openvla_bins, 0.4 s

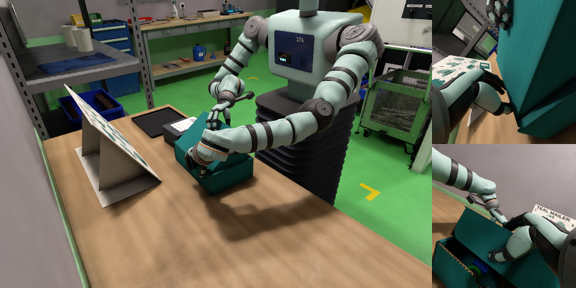R 18 -41 878, 7 99 -12, -66 -4 -75, 51, tips 14 9 105, 17 70 106, 4 75 105. L -58 82 820, -6 77 63, 59 54 -60, 30, tips 13 -18 104, 18 -61 105, 3 -61 105. Base. Camera 1355, -4 -85 -52

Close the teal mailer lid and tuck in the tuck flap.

134 138 138 107 117 147 151 128 128 128 128 128 128 128 128 128 128 128 128 128 128 128 95 128 128 128 128 128 128 128 128 128 128 128 128
